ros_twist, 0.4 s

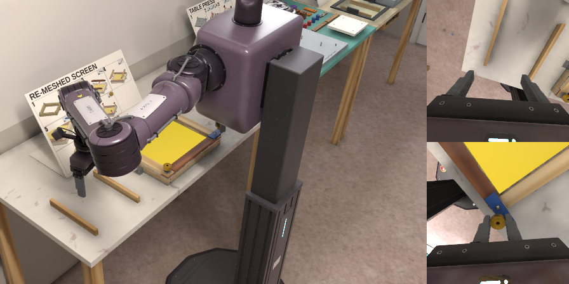R 215 -172 81, 0 0 -100, 87 -50 0, 27. L 268 388 166, 0 0 -100, 26 -97 0, 90. Base. Camera -576 1069 1131, 44 -66 -61, -80 -59 7

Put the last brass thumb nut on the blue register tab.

right_twist: {linear: {x: 0.027, y: 0.041, z: -0.019}, angular: {x: 0.00, y: 0.00, z: 0.00}}
right_gripper: {position: 0.000}
left_twist: {linear: {x: 0.001, y: 0.002, z: -0.001}, angular: {x: 0.00, y: 0.00, z: 0.00}}
left_gripper: {position: 0.090}
cmd_vel: {linear: {x: 0.000, y: 0.000}, angular: {z: 0.000}}
